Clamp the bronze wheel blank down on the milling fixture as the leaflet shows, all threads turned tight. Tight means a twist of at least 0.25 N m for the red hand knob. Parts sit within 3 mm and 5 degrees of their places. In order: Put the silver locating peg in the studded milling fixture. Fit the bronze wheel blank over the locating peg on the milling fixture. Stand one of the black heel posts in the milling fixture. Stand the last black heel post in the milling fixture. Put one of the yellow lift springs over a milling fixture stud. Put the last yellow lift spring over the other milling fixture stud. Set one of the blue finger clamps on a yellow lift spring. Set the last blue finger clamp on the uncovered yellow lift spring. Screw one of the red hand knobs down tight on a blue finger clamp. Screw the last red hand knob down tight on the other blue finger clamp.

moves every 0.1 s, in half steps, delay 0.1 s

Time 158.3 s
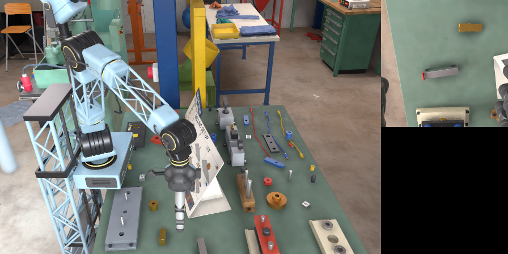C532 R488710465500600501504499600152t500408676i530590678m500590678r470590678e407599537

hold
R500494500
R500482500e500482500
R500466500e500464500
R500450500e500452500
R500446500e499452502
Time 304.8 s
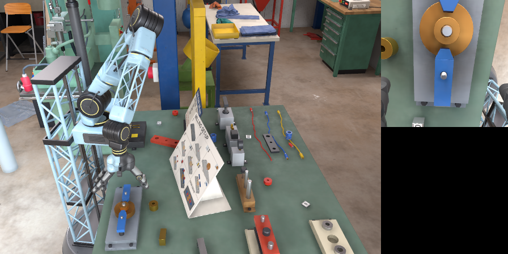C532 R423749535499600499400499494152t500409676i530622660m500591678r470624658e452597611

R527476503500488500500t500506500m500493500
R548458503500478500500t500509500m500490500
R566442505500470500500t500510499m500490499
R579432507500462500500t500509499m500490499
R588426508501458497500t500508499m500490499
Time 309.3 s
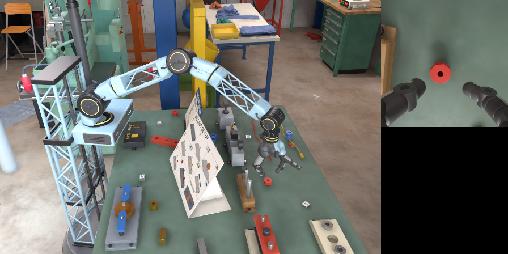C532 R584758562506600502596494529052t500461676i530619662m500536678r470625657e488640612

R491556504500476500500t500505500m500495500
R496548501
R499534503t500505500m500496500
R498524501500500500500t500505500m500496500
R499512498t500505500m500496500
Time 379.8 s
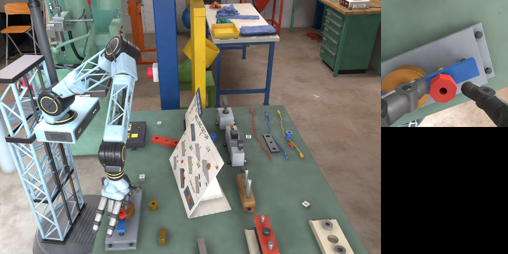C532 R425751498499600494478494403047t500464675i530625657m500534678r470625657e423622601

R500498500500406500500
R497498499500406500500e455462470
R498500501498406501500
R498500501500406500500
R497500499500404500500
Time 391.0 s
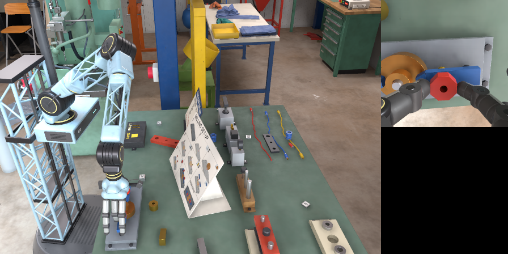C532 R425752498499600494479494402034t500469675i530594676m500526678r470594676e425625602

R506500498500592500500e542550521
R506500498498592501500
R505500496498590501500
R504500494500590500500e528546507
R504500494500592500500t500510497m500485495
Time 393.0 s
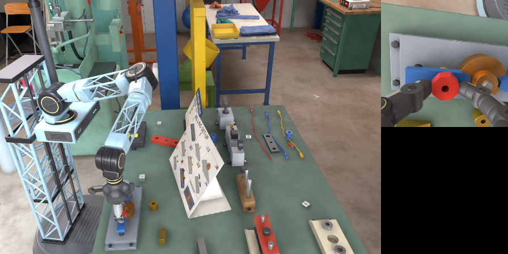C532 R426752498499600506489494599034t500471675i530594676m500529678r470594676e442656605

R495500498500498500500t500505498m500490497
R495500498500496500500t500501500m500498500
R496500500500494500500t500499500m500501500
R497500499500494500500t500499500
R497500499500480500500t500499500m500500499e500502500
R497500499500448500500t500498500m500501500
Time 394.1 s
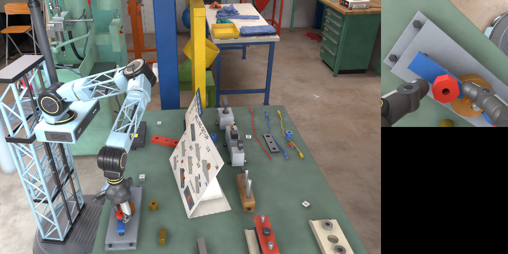C532 R425752498495600503420494559047t500464676i530612667m500535678r470609669e440650606

R499498503500406500500i500512491r500514489
R500500500500406500500i500508493r500510492
R501500502498406501500i500504496r500506495e484464504
R500500500498406501500i500502498
R501500502498408501500
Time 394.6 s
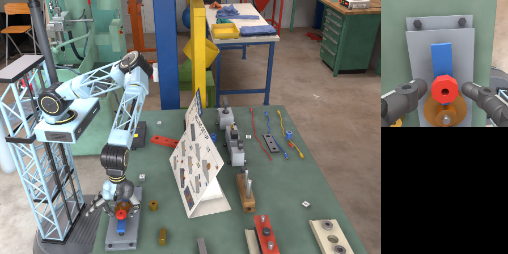C532 R425752498494600499401494490048t500463676i530623658m500535678r470624657e437641606

R498496501500410500500e478458498
R498498501500410500500
R499500503501410502500
R500500500498410501500
R498498501498408501500e465456487
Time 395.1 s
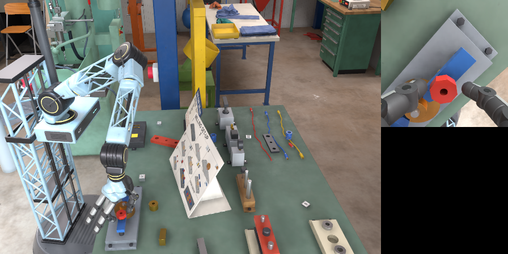C532 R425752498496600496438494422048t500463676i530624657m500535678r470625657e430630604

R498498501500406500500
R498500501500406500500
R497498499500406500500e459458475
R497498499500406500500
R500500500500406500500
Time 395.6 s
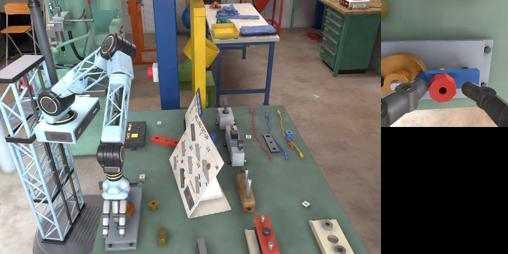C532 R425752498501600494523494403048t500463676i530624657m500535678r470625657e419619599

R498500501500408500500
R497498499500408500500e457470469
R500498500500406500500t500504500m500497500
R500500500500402500500t500505500m500496500
R499500498500402500500m500496500
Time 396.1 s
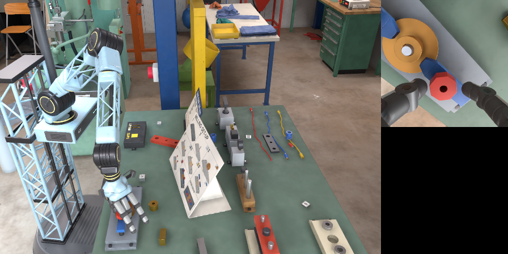C532 R425752498505600497587494451044t500466676i530624657m500533678r470625657e408611590

R499500498498400501500t500505500m500496500e460482466
R502498499498402501500t500505500m500496500
R500498500500428500500t500499500m500496500
Rt500502500m500498500
R500500500502522499500t500510497i500496503m500486496r500496503
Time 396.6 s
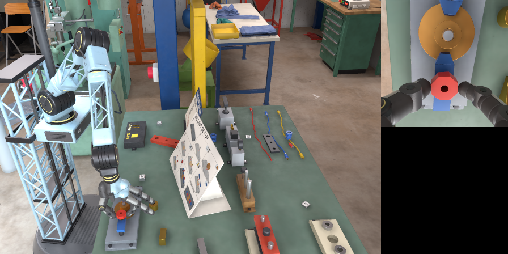C532 R425752498506600501599494515038t500469676i530624657m500530678r470625657e399608583

R499500503500568500500t500519494i500493506m500472490r500493506
R499500503500594500500t500524491i500492506m500464485r500493506e543516535
R501500502500600500500i500492506m500466485r500492506
R501500504500600500500t500525491i500492506m500464484r500492506
R503500503499600498500i500492505r500492506e549526539
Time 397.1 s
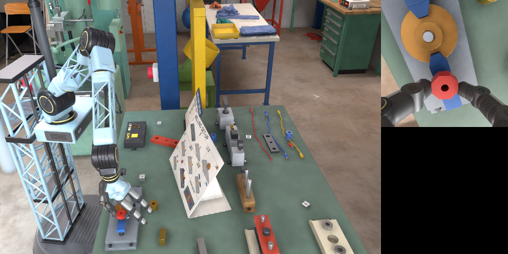C532 R425752498505600497584494447032t500471675i530614665m500526677r470614665e408611590

R505500502499600498500i500492505r500492505
R505500502500598500500i500492505r500492505
R506500500500596500500i500492505m500465485r500492505
R506500500500596500500i500492504r500492505e551542534
R508500499499596498500t500525491i500491504m500466485r500493504
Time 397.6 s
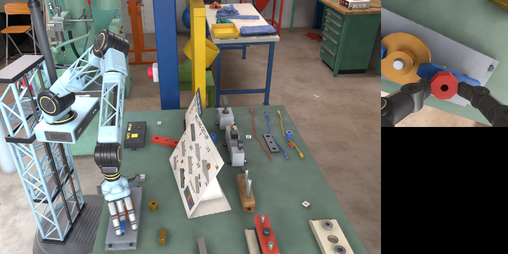C532 R424752498501600495525495403032t500471676i530603672m500526677r470604672e420619599

R507500497499596498500i500493504r500496502
R507500497497594499500t500524491m500467486e547548527
R509500495498594501500e548554525
R509500495498594501500r500498500e542554521
R508500493500596500500e535552515
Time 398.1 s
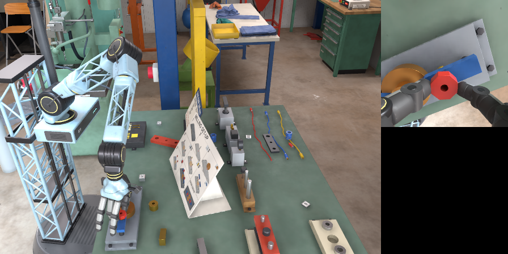C532 R424752499496600496440494420032t500471676i530595676m500526677r470598675e430631605

R508500493499596498500r500497501e533552509
R507500491497596499500e530550506
R507500491497594499500e527548503
R505500490498594501500e523546498
R505500490500596500500e519544495
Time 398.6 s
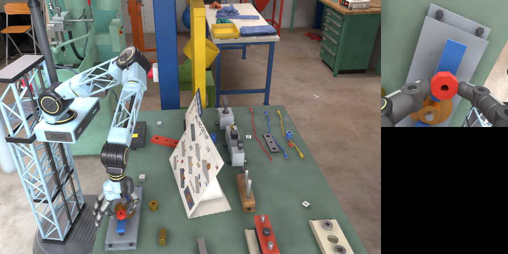C532 R425752499494600499402494481032t500471675i530595676m500527677r470595676e437642607

R502500489500596500500e517542494
R500500489497596499500e514538493
R500500489498592501500e512534491
R498500490500586500500e509530490
R496500489500572500500e507524491
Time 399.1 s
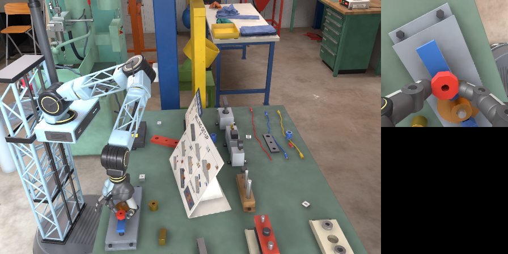C532 R426752499494600504418493556031t500472675i530595677m500527678r470595676e441651606

R494500489497556499500t500521492m500467486e506520493
R492500490497534499500e502510495
R492498490498518501500
hold
Rm500466486
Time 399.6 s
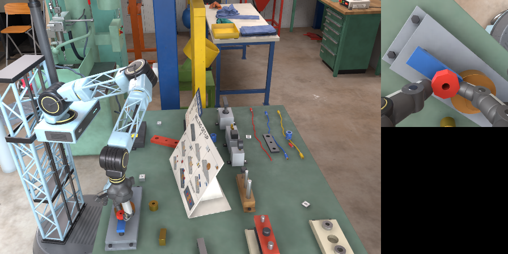C532 R427752499496600505439494579031t500473675i530595677m500527678r470595676e442653606

hold
Rt500513496m500478493
Rt500502499m500496499
R491496493t500499500m500500499
R492494495m500500499
R495488498500502500500t500499500m500499500
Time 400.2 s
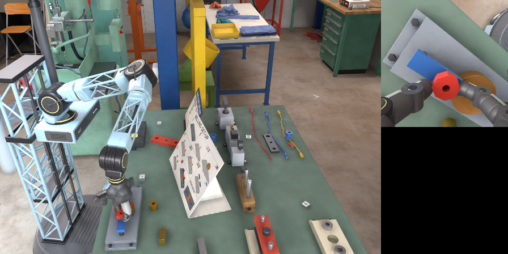C532 R426752498496600505440494580036t500471675i530595677m500530678r470595676e442653606

R497472499m500499500
R502450499t500496500m500503500
R506428500t500491500i500513493m500507500r500513493e490468512
R515418501t500488500i500517491m500510500r500520489e490468514
R526420501t500487500i500517490m500511500r500522486e492472512
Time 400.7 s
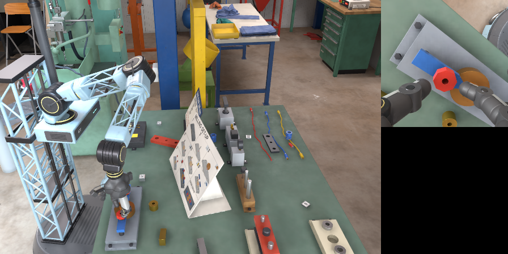C532 R426741498496600505441494580045t500466675i530601674m500534678r470601673e440647607

R532428499t500489500i500515490m500510500r500516489e490474508
R529446498i500511492r500511491e493482505
R523462498i500510491
R513480500
Ri500505496r500502498
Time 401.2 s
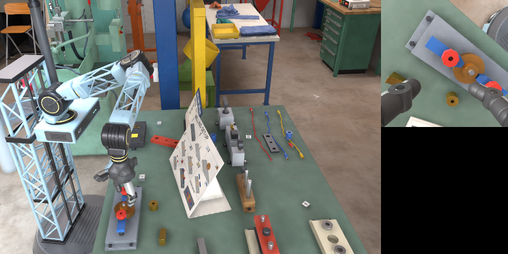C532 R433726498496600505441494580068t500453675i530620661m500545678r470623658e438642609

hold
Ri500505496
Ri500504496
Ri500502498
hold
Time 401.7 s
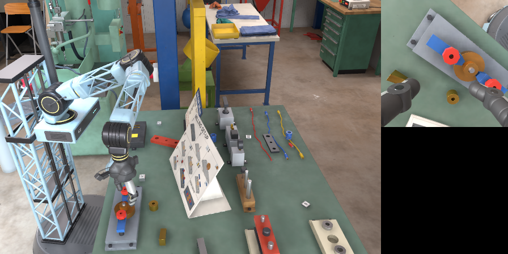C532 R433726497496600505440494580069t500453675i530624658m500545678r470624657e438642609

hold
hold
hold
hold
hold
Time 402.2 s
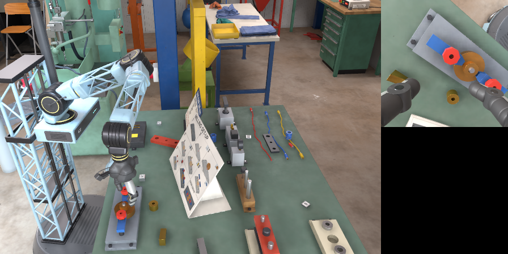C532 R433726497496600505440494580069t500453675i530624657m500545678r470624657e438642609

hold
hold
hold
hold
hold
